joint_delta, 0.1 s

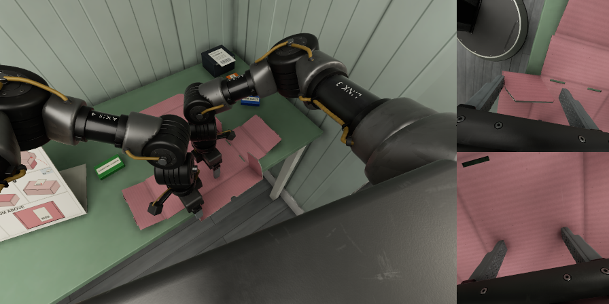R joints 77 9 -110 86 -67 -11 60, 483 -86 15, 0 0 -100, -96 -28 0, 90. L joints 85 -4 -116 108 -67 -13 127, 357 7 64, 0 0 -100, 96 27 0, 90. Torso joints 785. Base. Head -20 58. Camera 112 -24 686, 50 -18 -85, -35 -94 0

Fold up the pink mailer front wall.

R494499496490507499492501 L529526517487497536462499 B500500500 E501500
